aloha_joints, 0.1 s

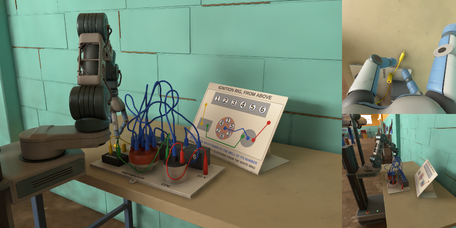R joints 45 -84 20 117 1 44 73, 441 95 69, -1 -2 -100, 83 -56 0, 25, tips 0 -22 157, 124 0 138, 0 22 158, -124 0 138. Torso joints 581. Base. Camera -454 -994 529, 73 62 -27, 64 -77 -2
[0.779, -1.465, 0.343, 2.049, 0.010, 0.770, 1.278, 0.16, 0.000, -0.022, 0.157, 0.124, 0.000, 0.138, 0.000, 0.022, 0.158, -0.124, 0.000, 0.138, 0.581, 0.000, 0.000, 0.000]

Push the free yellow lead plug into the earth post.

[0.785, -1.464, 0.349, 2.056, 0.004, 0.745, 1.286, 0.16, 0.000, -0.022, 0.157, 0.124, 0.000, 0.138, 0.000, 0.022, 0.158, -0.124, 0.000, 0.139, 0.581, 0.000, 0.000, 0.000]
